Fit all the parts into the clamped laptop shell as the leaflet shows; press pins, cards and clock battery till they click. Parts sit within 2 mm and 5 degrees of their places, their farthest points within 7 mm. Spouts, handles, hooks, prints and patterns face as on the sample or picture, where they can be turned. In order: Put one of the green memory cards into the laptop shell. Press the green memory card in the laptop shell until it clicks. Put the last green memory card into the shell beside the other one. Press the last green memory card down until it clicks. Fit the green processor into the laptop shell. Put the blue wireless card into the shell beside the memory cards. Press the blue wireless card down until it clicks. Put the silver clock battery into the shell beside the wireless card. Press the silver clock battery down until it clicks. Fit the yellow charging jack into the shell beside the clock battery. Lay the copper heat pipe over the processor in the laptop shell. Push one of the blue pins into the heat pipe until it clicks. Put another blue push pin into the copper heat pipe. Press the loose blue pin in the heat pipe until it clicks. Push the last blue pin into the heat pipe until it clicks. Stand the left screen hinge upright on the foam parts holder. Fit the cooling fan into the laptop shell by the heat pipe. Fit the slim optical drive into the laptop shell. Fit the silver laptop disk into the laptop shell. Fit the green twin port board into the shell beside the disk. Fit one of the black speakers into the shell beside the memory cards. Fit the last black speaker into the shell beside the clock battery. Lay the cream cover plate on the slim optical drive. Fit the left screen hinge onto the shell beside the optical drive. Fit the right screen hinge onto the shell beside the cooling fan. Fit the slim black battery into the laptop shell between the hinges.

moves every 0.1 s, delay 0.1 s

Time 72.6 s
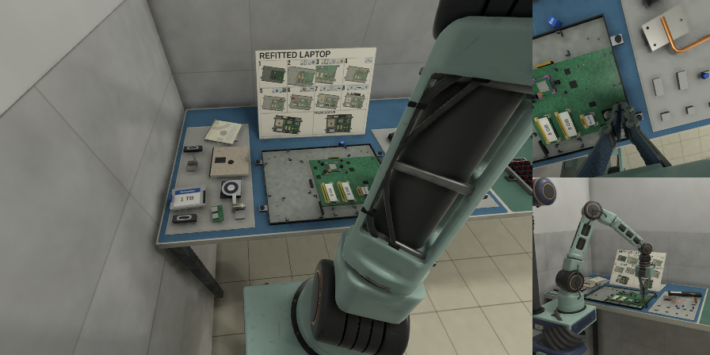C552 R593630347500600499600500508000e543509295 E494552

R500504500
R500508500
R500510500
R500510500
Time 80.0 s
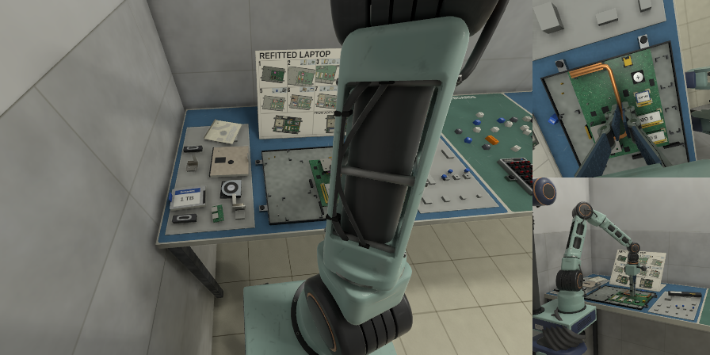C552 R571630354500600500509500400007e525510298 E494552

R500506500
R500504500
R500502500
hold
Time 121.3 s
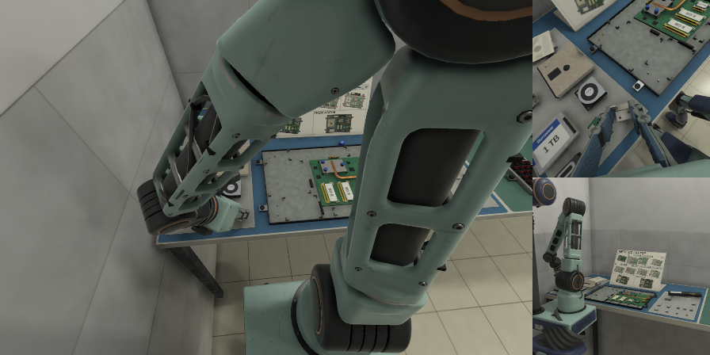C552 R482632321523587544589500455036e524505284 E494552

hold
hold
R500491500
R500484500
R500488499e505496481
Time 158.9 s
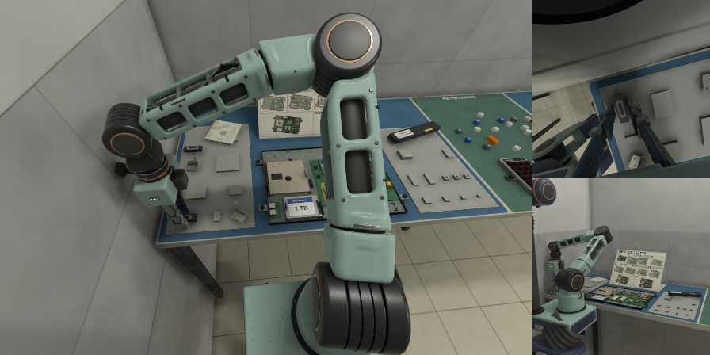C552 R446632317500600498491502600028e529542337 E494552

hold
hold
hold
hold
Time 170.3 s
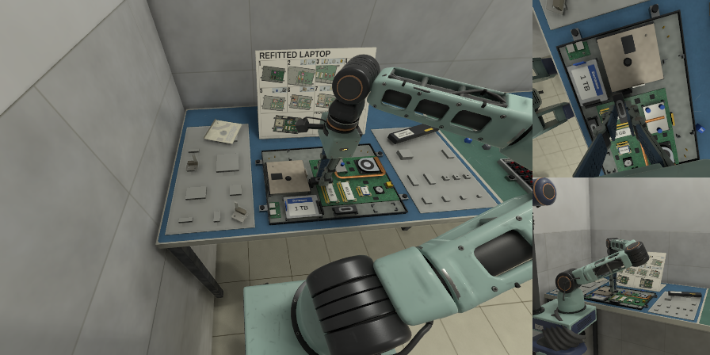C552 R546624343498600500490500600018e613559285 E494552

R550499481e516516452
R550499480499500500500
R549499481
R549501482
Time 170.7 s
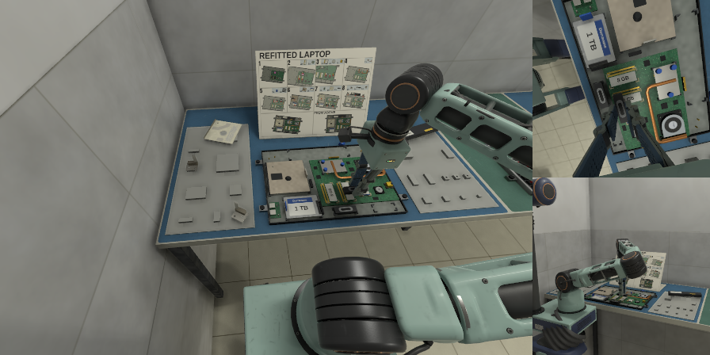C552 R568624335497600500490500600018e618566263 E494552

R546504483e498501457
R535509486e496498467
R525514491e498503479
R513515496e500506491
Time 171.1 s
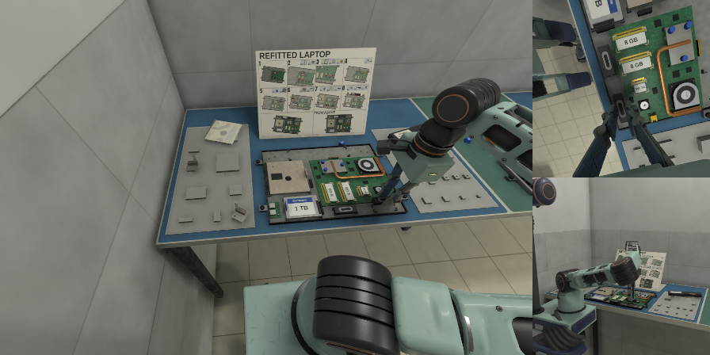C552 R584628329498600500490500600018e618568248 E494552

R504511499e501506498
hold
R499501500
hold
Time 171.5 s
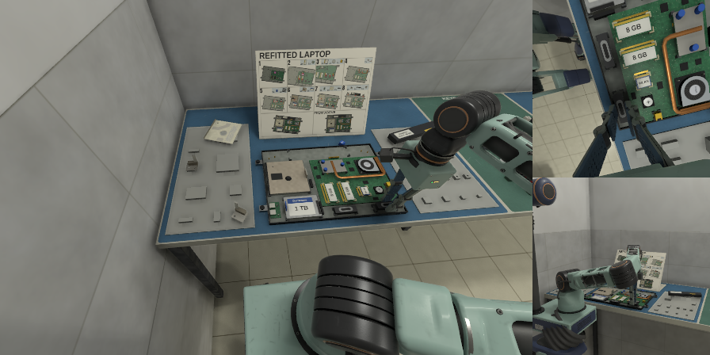C552 R585631328498600500490500600018e618570248 E494552

hold
R500503501
R500506502
R500507501
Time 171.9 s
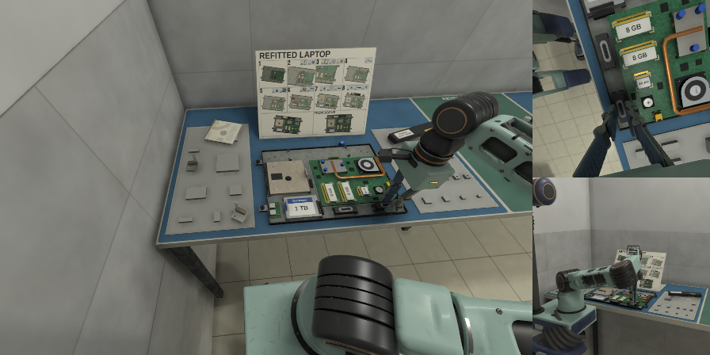C552 R584632328498600500490500600018e618570248 E494552

R500506500
R500504500499500500500
hold
hold
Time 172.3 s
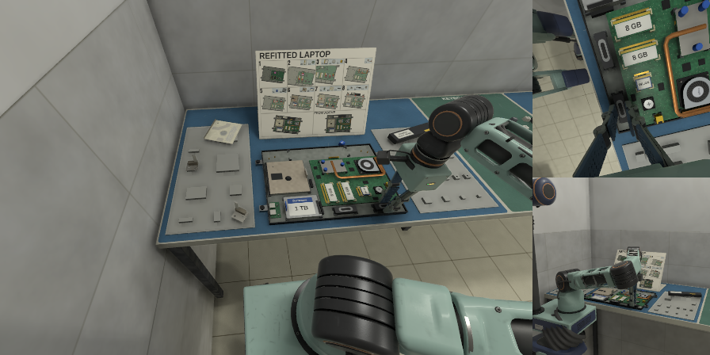C552 R584633329499600499490501600018e619570249 E494552

R500500500
R500499500500500500510
R500499500500500500505
hold
hold
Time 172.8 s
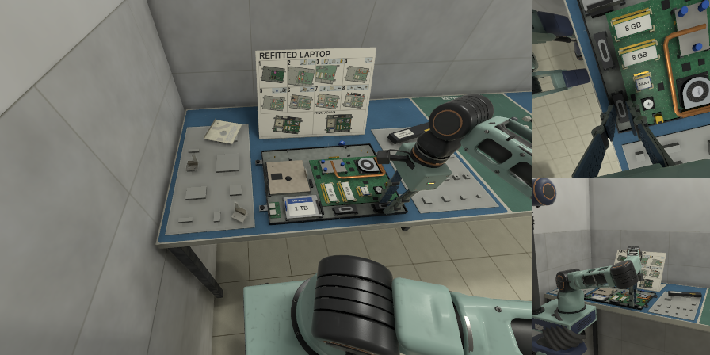C552 R584633329498600499490500600027e619570249 E494552

R500498500
R500491500
R496485502500502500500
R481485511500508500500
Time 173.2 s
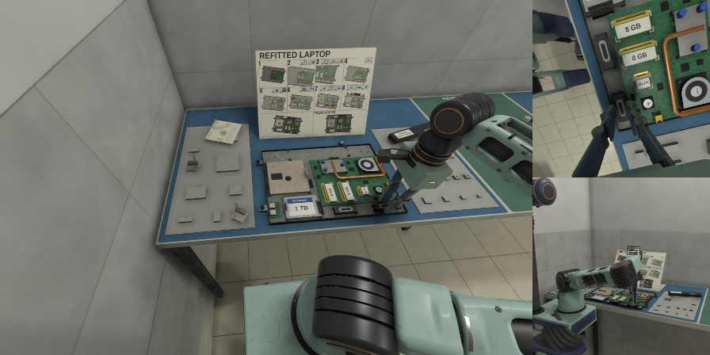C552 R584630329499600499491501600023e618568249 E494552

R465489521500514500497e497479535
R456494527500517500497e495477545
R454498528501518500500e491477548
R453500527501519500500e487477548
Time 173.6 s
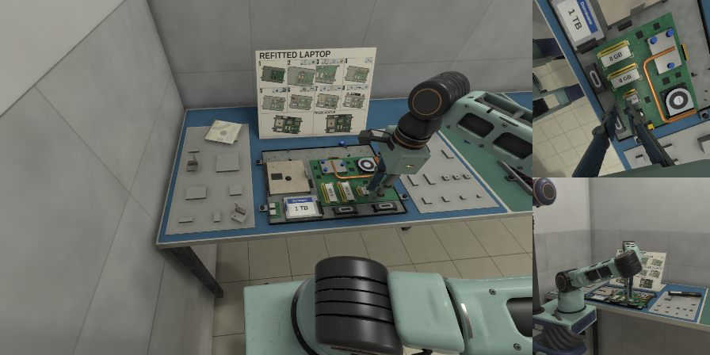C552 R572626336499600499508501600020e617560261 E494552

R453500527501519500500e484478548
R453500527501518501500e480480548
R454500527500518501500e477482546
R453500528501519501497e473483545
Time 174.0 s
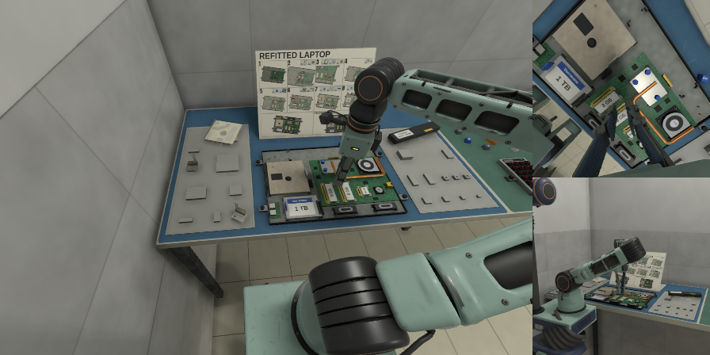C552 R548626349500600499539501592020e606548289 E494552

R452499528501519501500e470484544
R454499527501518501500e468487542
R454500527501518501500e467490539
R454500528501519501500e464492538
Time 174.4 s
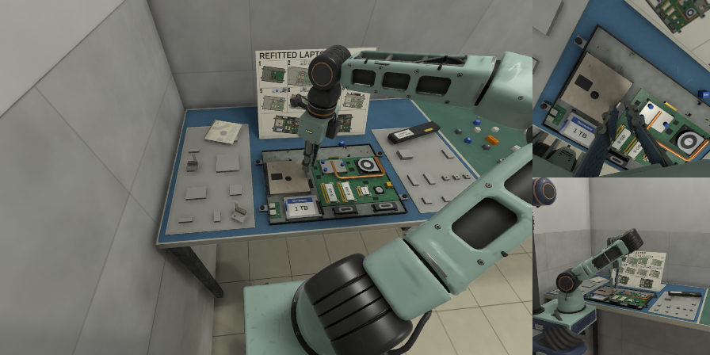C552 R527626361500600499563501577017e591542308 E494552

R454499527501519500500e463495535
R453499527501518500497e461497534
R453499527501518501500e460500532
R454499528501519501500e459502529
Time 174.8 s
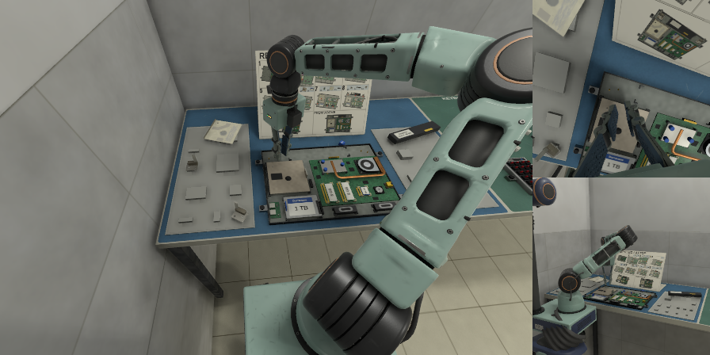C552 R507626373500600498583501556014e573541324 E494552

R454500527501519501500e458505527
R454500527501518501500e457507525
R454499527501518500500e455509523
R454499527501519500500e454511521
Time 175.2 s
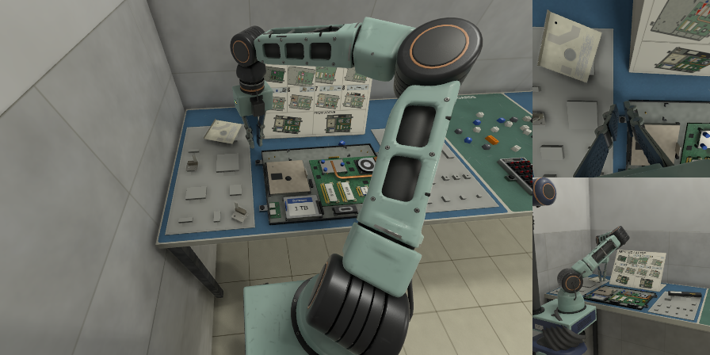C552 R486626385500600498595501531014e553544335 E494552

R454500527501518501497e453514519
R454500527501518501500e451516516
R453500528501519500497e446519513
R454500527501518500500e443523510
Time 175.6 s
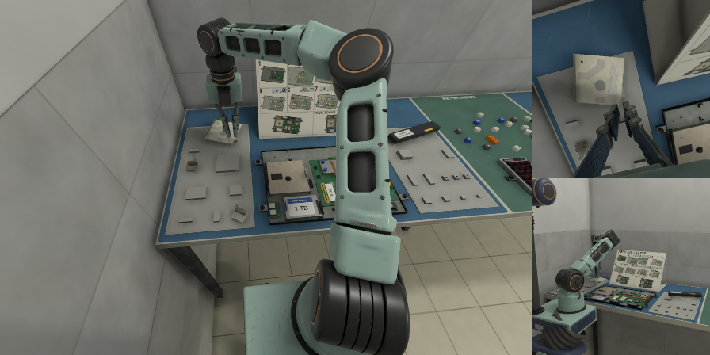C552 R466626397500600498600500503011e530552342 E494552

R458501526501517500500
R466505521501514500500
R475510516501510500500
R488512510501506500500
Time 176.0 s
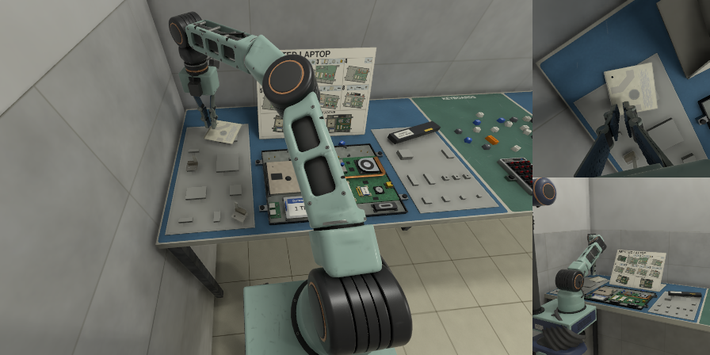C552 R449627406500600497598499480011e506563343 E494552

R496510504
R500506501501500501500
R501502500
hold
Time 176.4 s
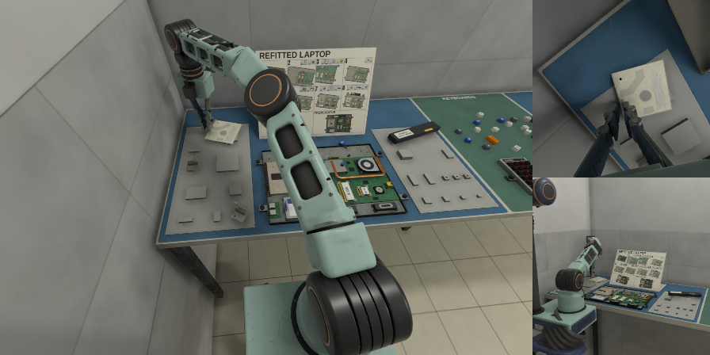C552 R447631408500600498597500476011e506564344 E494552

hold
R500506501
R499511501
R499511500501500499500
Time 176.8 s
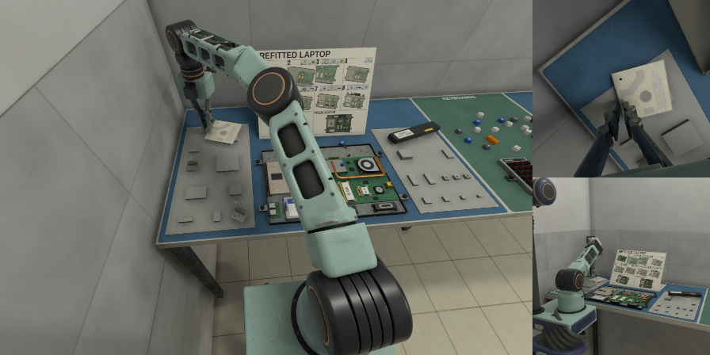C552 R446631408499600499597500476011e506564344 E494552

R500506500
hold
hold
R500501500500500500489
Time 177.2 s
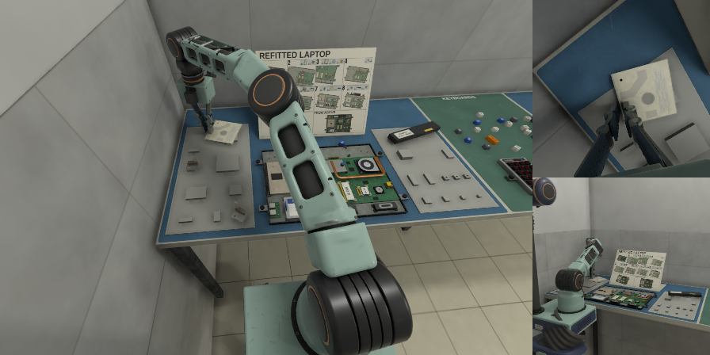C552 R446634408500600500597500476011e506565344 E494552

hold
hold
hold
hold
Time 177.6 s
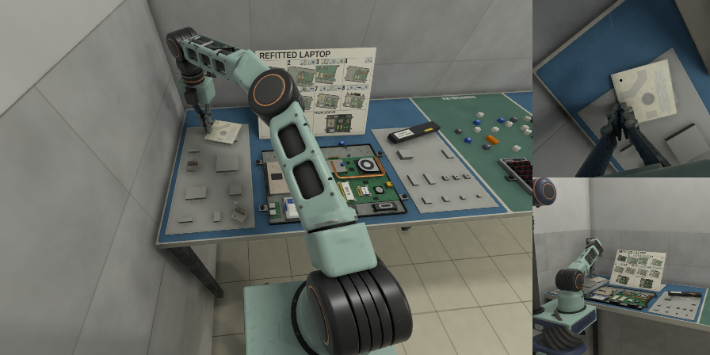C552 R446635408500600500597500476001e506565344 E494552

hold
R500498500
R500492499
R502485495500499500500
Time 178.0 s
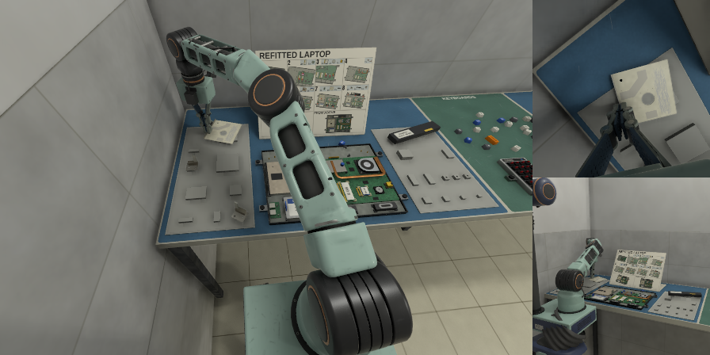C552 R446634408500600499597500476000e506564344 E494552

R507484481500497500500e525480499
R513486467499496500500
R517490457499495500500
R519494452499495500500
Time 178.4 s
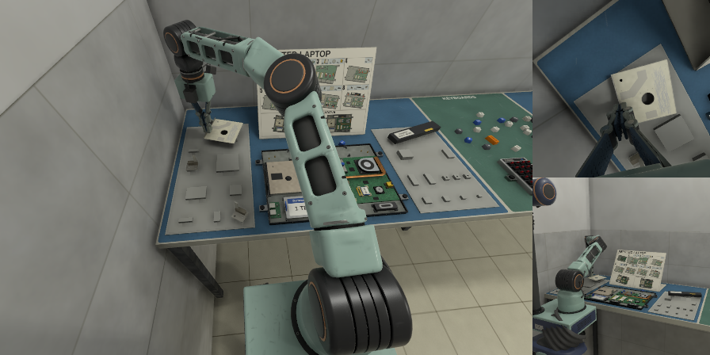C552 R450628398500600500598500481000e521552342 E494552

R522497451499494500500e543471487
R524497452498494500500e540475485
R528496454498494500500e538476482
R532496457498494500500e538477479
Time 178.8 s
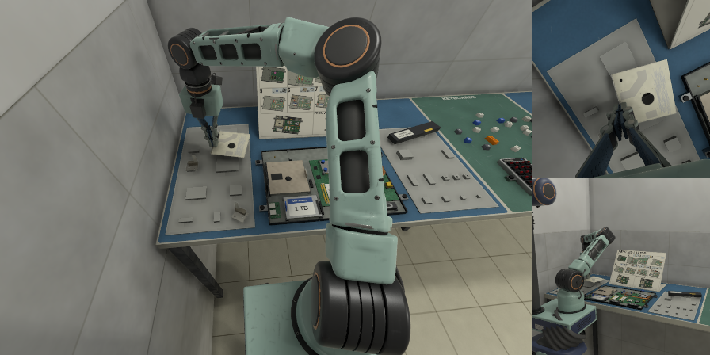C552 R459627380500600500599500488000e535543337 E494552

R538496463499494500500e539480477
R542496467499494500500e540483475
R546496471499494500500e541486473
R548497476499494499500e540489472
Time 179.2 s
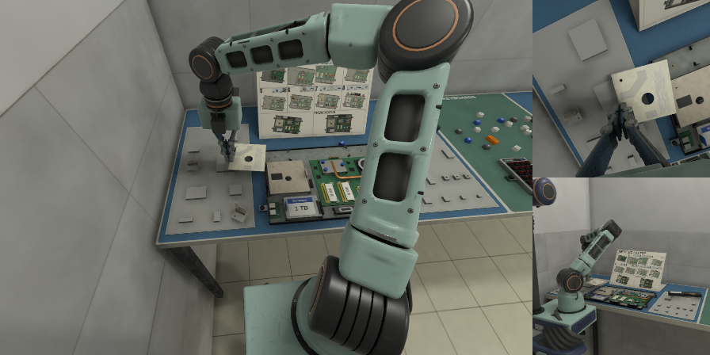C552 R475624363499600500600501497000e553533327 E494552

R548497479499494499500e539492471
R546498480498495499500e537495471
R538502484499496499500e530499476
R530506487499496499500e523501482
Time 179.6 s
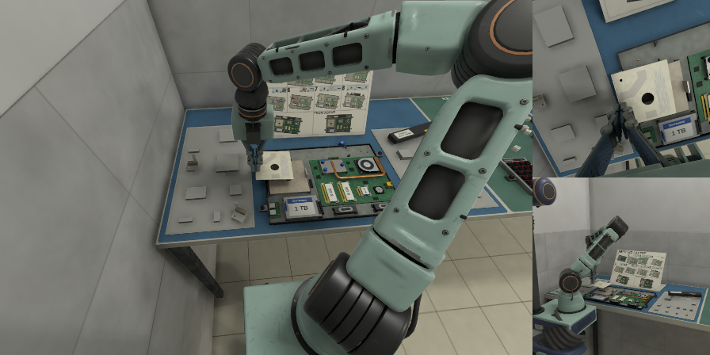C552 R495623353499600499600501506000e570529314 E494552

R517509493
R506510498
R500507500500500500500
hold
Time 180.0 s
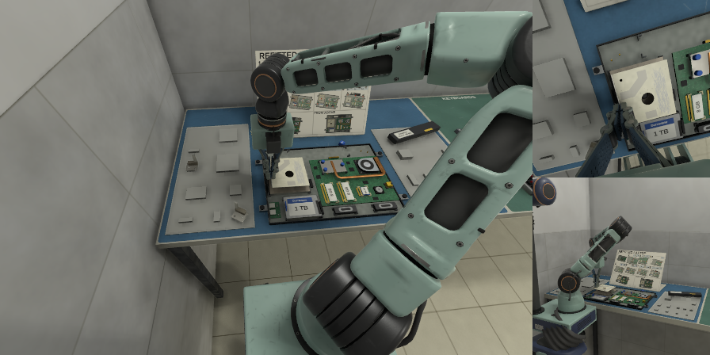C552 R504627349499600499600501509000e577530309 E494552

hold
hold
R500503501
R500507501
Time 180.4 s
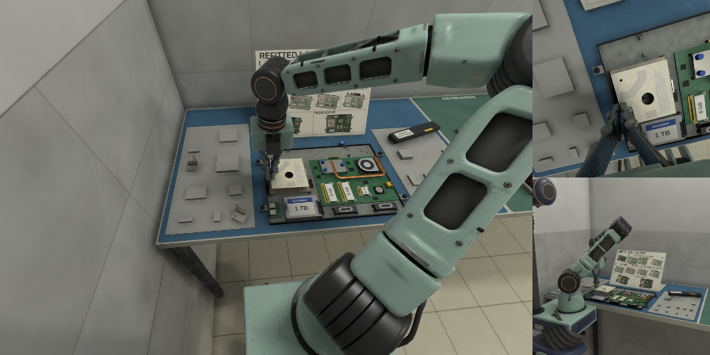C552 R504628349499600499600501509000e577530309 E494552

R500509500501500500500
R500508500
R500506500
R500505500
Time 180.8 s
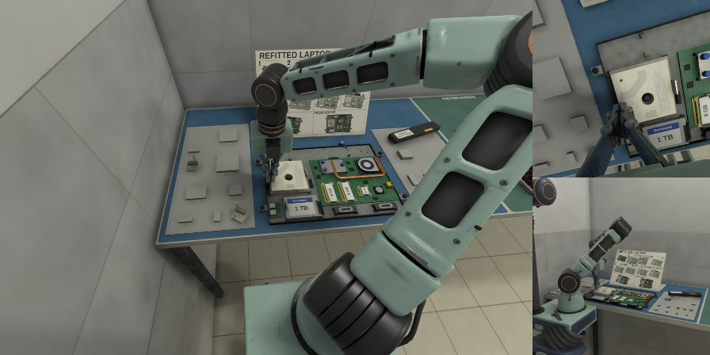C552 R504631350499600500600501509000e576530310 E494552

hold
hold
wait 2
R500499500500500500510
hold
